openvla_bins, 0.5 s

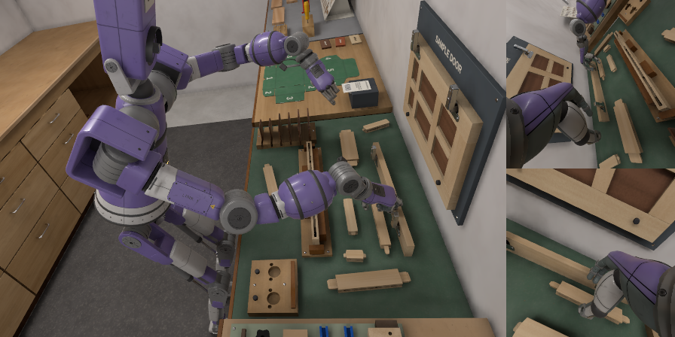R 379 115 1025, 20 56 80, 98 -8 -19, 51, tips 15 14 124, 23 80 125, 6 80 125, -10 40 66. L 272 -249 1204, 55 49 68, -29 -64 71, 19, tips 15 -23 125, 15 -71 125, 6 -44 74, -10 -40 66. Base. Camera 908, -19 -72 -67

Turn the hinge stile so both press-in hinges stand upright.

132 149 122 127 127 128 136 128 128 128 128 128 128 128 128 128 128 128 128 128 128 128 128 128 128 51 128 128 128 128 128 128 128 128 128 128 128 128 128 128 128
